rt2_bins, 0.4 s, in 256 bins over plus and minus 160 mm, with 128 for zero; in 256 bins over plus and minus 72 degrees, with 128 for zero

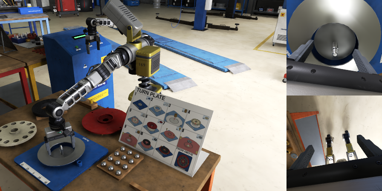R 403 -19 257, 0 0 -100, 0 -100 0, 110. L -1 777 46, 0 0 -100, 54 84 0, 100. Base. Camera -758 1421 793, 41 -80 -45, -89 -46 1

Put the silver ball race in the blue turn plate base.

0 128 128 128 128 128 128 0 128 128 123 128 128 128 0 128 128 128
